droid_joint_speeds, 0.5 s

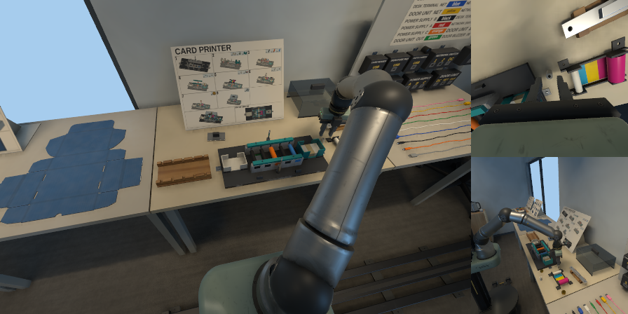R joints 44 51 13 70 -12 60 -15, 559 -385 59, 0 0 -100, -26 -97 0, 30. Torso joints 445. Base. Head -11 50. Camera 8 135 672, 62 -13 -77, -20 -98 0

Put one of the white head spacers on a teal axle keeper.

[0.00, 0.06, -0.01, 0.03, -0.01, -0.09, 0.00, 0.73, 0.000, 0.000, 0.000, 0.000, 0.00, 0.00]
